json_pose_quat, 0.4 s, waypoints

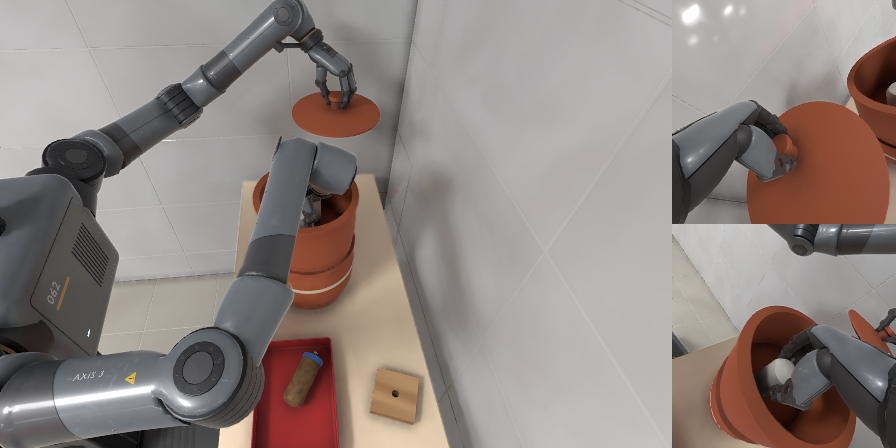R 521 128 330, 1 0 -100, -31 95 -1, 39, tips 17 21 123, 26 76 125, 6 76 124, -13 40 59. L 655 426 428, 8 -6 -100, -81 58 -10, 19, tips 17 -29 123, 25 -65 125, 6 -64 124, -14 -58 121. Camera 471 -431 908, 15 66 -74, 98 -20 2
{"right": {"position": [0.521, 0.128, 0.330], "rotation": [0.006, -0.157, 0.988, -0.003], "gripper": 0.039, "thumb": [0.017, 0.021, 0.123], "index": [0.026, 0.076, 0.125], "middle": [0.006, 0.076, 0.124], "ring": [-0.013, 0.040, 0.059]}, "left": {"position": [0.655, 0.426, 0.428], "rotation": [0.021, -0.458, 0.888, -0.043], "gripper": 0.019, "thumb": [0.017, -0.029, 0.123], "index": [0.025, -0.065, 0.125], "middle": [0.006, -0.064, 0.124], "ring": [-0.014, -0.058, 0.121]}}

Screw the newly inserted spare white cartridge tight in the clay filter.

{"right": {"position": [0.520, 0.128, 0.330], "rotation": [0.003, 0.219, 0.976, 0.001], "gripper": 0.024, "thumb": [0.021, 0.060, 0.108], "index": [0.024, 0.052, 0.119], "middle": [0.006, 0.053, 0.117], "ring": [-0.013, 0.041, 0.058]}, "left": {"position": [0.655, 0.426, 0.430], "gripper": 0.004, "thumb": [0.022, -0.065, 0.107], "index": [0.023, -0.040, 0.115], "middle": [0.006, -0.049, 0.117]}}
